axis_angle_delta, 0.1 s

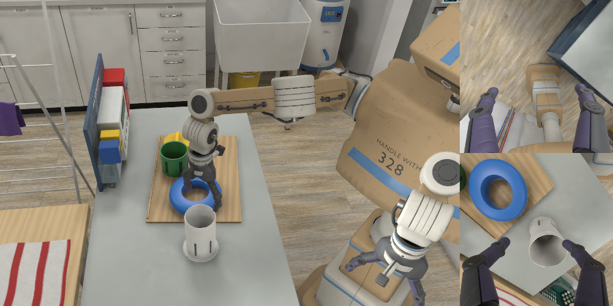R 414 -426 1060, 0 0 -100, 0 100 0, 89, tips 0 -53 146, 0 53 147. L 402 78 1170, 0 0 -100, 0 -100 0, 126, tips 0 75 146, 0 -74 147. Base. Camera 933 108 1911, -56 -48 -68, -67 74 4

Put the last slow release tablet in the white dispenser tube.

right position: -4.6 -4.3 -0.6; rotation: -0.02 1.00 0.07 0.2; gripper: 9.0; thumb: 0.0 -0.1 0.0; index: 0.0 0.0 0.0
left position: 0.0 -0.1 0.0; rotation: 0.57 -0.82 0.00 0.1
base: 0.0 0.0 0.0
